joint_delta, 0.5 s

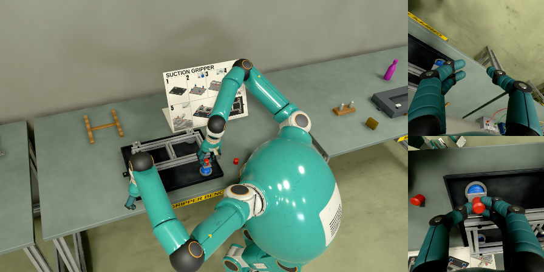R joints 140 39 -87 121 106 -75 53, 339 33 84, 10 0 -100, 57 82 6, 9, tips 0 -12 144, 12 15 145, -12 13 146. L joints 101 119 -52 117 -65 96 119, 381 417 198, 14 0 -99, 0 100 0, 38, tips 0 28 145, 12 -27 147, -12 -27 147. Torso joints 387. Base. Camera -143 887 1242, 36 -60 -72, -82 -56 6

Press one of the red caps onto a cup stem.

R495497496501493503503507t500496500i500504500m500504500 L499500499500500499500500t500500500i500500500m500500500 B500500500
